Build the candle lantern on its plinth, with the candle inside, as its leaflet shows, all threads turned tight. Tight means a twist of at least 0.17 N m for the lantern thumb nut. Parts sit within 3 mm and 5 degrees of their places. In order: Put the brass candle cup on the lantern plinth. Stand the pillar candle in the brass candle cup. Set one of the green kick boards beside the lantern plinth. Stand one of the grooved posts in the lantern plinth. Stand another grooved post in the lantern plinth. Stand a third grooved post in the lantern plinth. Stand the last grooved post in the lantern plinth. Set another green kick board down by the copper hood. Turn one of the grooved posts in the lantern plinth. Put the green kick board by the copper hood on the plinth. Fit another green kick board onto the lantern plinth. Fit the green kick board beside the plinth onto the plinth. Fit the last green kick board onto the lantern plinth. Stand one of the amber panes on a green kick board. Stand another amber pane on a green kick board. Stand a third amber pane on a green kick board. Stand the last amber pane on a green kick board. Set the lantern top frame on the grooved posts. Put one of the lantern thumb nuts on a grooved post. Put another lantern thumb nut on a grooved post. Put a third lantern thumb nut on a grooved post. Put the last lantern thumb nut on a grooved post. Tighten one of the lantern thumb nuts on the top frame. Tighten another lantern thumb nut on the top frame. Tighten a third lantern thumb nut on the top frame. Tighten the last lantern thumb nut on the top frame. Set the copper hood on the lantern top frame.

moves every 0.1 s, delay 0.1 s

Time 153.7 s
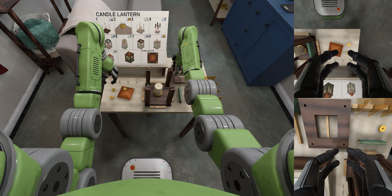C561 R552664390500600500505500400018t519483647i518517647m482517646r482483646e552607313 L451638353501600500400501504022t518519646i518481647m482481647r482519646e452601280

L444509487
L444509487
L450507489
L458505491
L473502493
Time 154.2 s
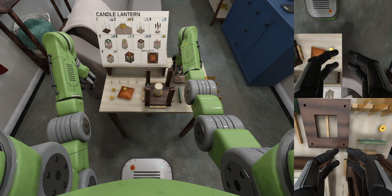C561 R552664390500600500505500400018t519483647i518517647m482517646r482483646e552607313 L423643347501600500400501504022t518519646i518481647m482481647r482519646e443603276

L489501496
hold
L501499499
hold
hold
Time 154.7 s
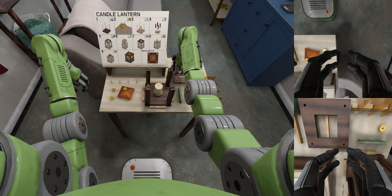C561 R552664390500600500505500400018t519483647i518517647m482517646r482483646e552607313 L415644346500600500400500504022t518519646i518481647m482481647r482519646e441603276

hold
R501499498 L501499499
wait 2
L501499499
hold
B501500500
B505497500
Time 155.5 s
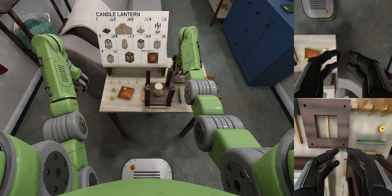C561 R553664390500600500505500400018t519483647i518517647m482517646r482483646e552607313 L415644346500600500400500504022t518519646i518481647m482481647r482519646e441603276

B514493500
B524488500
B532484499
B539480499
B546477499
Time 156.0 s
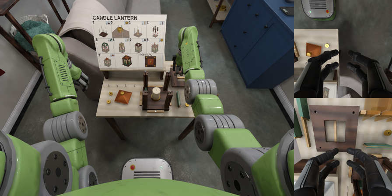C560 R553664391500600500505500400018t519483647i518517647m482517646r482483646e552607312 L416644347500600500400500504022t518519646i518481647m482481647r482519646e440603276

B550475499
B551474499
B550474500
B548475500
B545478499
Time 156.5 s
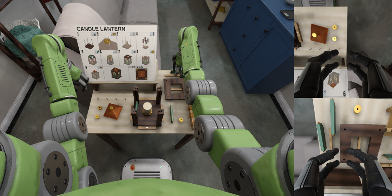C561 R553664390500600500505500400018t519483647i518517647m482517646r482483646e551607310 L415644346500600500400500504022t518519646i518481647m482481647r482519646e439603273

B539481499
B532484499
R499498497 B523488500
B513493500
hold
